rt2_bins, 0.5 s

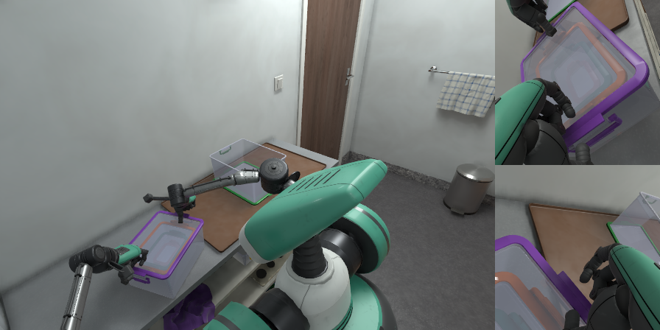R 658 -20 130, 8 4 -100, 74 -67 4, 23, tips 17 20 107, 17 72 107, 7 44 67, -10 42 59, -22 41 53. L 549 233 130, 9 3 -100, -40 92 -1, 21, tips 17 -22 107, 17 -72 108, 6 -43 68, -10 -42 59, -22 -41 53. Base. Camera -121 344 866, 61 -58 -54, -71 -70 -6

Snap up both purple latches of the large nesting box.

0 128 128 139 128 128 128 198 128 128 128 128 128 128 128 128 132 128 128 130 128 128 130 128 128 139 128 128 128 198 127 128 127 128 128 128 128 128 131 128 128 130 128 128 130 128 128 128
